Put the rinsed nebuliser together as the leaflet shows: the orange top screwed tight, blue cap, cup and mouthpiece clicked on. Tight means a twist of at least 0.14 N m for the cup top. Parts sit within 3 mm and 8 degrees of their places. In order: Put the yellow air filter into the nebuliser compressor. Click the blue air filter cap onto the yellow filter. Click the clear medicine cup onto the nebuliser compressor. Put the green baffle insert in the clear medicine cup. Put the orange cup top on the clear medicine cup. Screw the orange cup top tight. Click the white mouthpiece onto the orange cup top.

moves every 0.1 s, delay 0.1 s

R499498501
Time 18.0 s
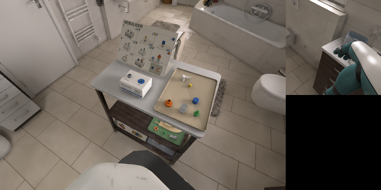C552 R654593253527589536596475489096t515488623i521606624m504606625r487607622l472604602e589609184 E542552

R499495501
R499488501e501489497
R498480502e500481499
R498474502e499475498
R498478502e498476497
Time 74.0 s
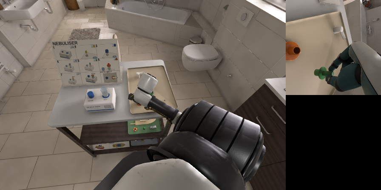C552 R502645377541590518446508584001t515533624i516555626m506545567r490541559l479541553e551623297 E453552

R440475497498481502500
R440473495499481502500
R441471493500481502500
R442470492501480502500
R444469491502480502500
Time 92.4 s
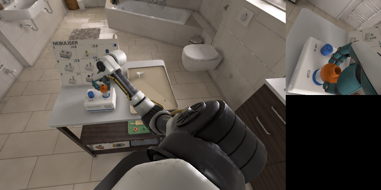C552 R445636371500600499404500529039t514517624i523571625m507572625r490543556l478542551e513619309 E453552

R501500499500542500500
R501500499500543499500
R501500499500543499500
R501500499501542499500
R501500499500542499500
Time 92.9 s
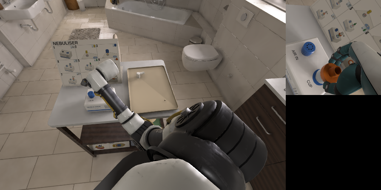C552 R445636371499600500450500586039t514518624i523571625m507572625r490543556l478542551e501623293 E453552

R502500499500542499500
R502500498500543499500
R501500498500542499500
R501500498500542499500
R501500498500543499500
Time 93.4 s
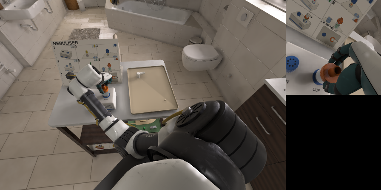C552 R446636371499600500529500596039t515518625i523571625m507572625r490543556l478542551e487618289 E453552

R501500497500542499500
R501499497499542499500
R501499497499542500500
R501500497500540500500
R501499497500527500500
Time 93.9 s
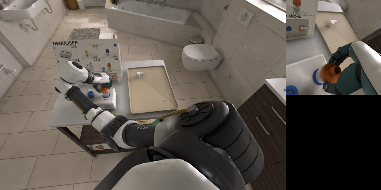C552 R446636371500600501585500553039t515518625i524572625m507572625r490543556l478542551e477607297 E453552

hold
R501499498499502500500
hold
R501499498500500500500
hold
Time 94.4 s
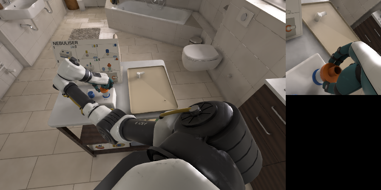C552 R446636370500600500587500549039t515518625i524571625m507572625r490543556l478542551e476605299 E453552

hold
R500498498500500500500
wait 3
R500499498500499500500t501511498i499494499m500494499
R501499498500498500500t500503500i500499500m500499500
R501499497500496500500t500498500i500502500m500501500
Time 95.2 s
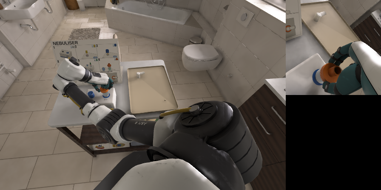C552 R446636371500600500587500549040t516517625i524572625m507572625r490543556l478542551e476605299 E453552

R500499497500493500500t500497500i500504500m500504500
R499499498500485500500t499494500i500508500m500508500r500499501l500500501
R499498499500475500500t499493500i500510500m500510500r500498503l500498504
R499499499500462500500t499496500i500507500m500507500r500497504l500499503
R499498499500454500500t500499500i500503500r500499506l501498505
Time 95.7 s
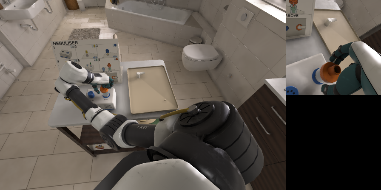C552 R446637370500600500566500575057t515509625i524582626m507582625r490541559l478540554e480611293 E453552

R500498498500449500500t500501500l501500503
R501498499501449500500r500500503l500500503
R500499499501448500500t500501500r500500502l500500502
R500498499500448500500r500500502
R500498498500448500500r500500502l501500501
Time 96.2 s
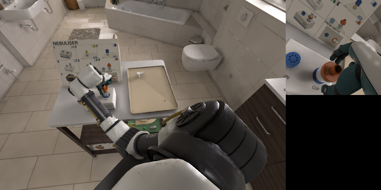C552 R445637371501600500481500598057t515511625i524583626m507583625r490541564l478540558e493621289 E453552

R500498498500449501500r500500502l501500501
R499498498500449501500
R500498498500449501500
R500498498499448500500l500499501
R500498499499448500500
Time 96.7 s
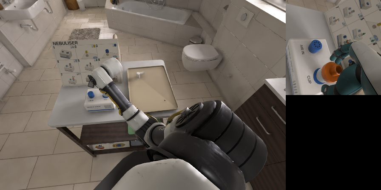C552 R445636370501600501407500538057t515511625i524583626m507583625r490541566l479539559e511622303 E453552

R500497499499449500500
R501498499499449501500
R501498499499448501500
R501498499499451500500
R500497499499468500500
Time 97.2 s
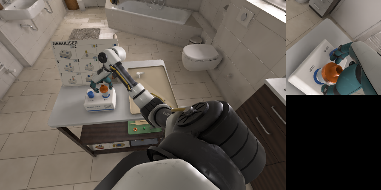C552 R445637370500600501411500454057t515511625i524583626m507583625r490541566l478539560e510610320 E453552

hold
hold
hold
R501498498500500500500
Rt500504500i500495500m500495500
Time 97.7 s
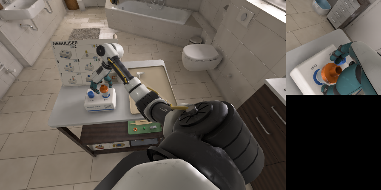C552 R445636370500600500414500450057t515511625i524583626m507583625r490541566l478539560e508608322 E453552

hold
R499498499500501500500t500504500i500495500m500495500
Rt500504500i500495500m500495500
R500498499500503500500t500504500i500495500m500495500
R501498498500505500500t500504500i500494500m500495500
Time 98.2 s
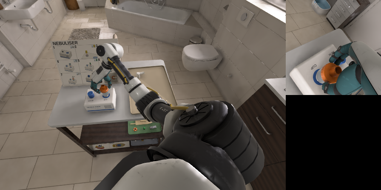C552 R445636370500600500413500451043t515516625i524575626m507575625r490541566l478539560e508608322 E453552

R501499498500513500500t500505500i500494500m500498500
R500499499500523500500t500501500i500499500
R500500499500533499500t501507499i499497499m499496499r500500499l501500499
R500500499501539500500t502514497i499494498m499493497r500500497l501500497
R500500499501540500500t502518496i499491498m499490497
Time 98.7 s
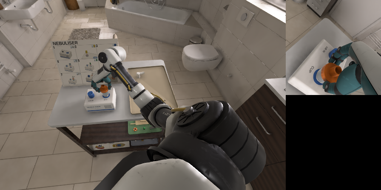C552 R445636370500600500400500493040t515519625i524573625m506574625r490540565l479539559e514615315 E453552

R500499499500541500500r500500497l501500497
R500499499500541500500i499490498m500490498r500500497l501501497
R500499499501542500500
R500500499501542499500r500500497l500500498
R500500499500542499500m500490497r500501497l500500498
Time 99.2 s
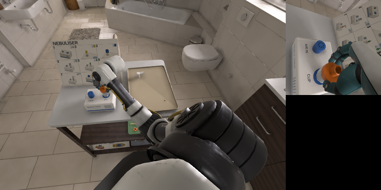C552 R445637370499600500426500567039t516519624i524573625m506574625r490540560l479539554e508623300 E453552

R500500499500541499500
R501500499500541499500
R501500499500542499500r500501498l500501498
R501500499500542499500
R501500498500542499500
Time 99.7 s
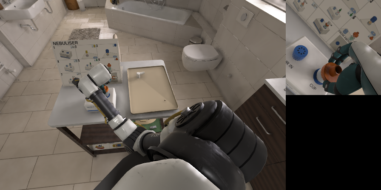C552 R445637371499600500482500598039t516519624i524572625m507573625r490542557l479540552e494621289 E453552

R501500498500541499500t500517497r499501499l500501499
R501500498500541499500
R501500498500541499500
R501500498499541499500
R501500498499541499500
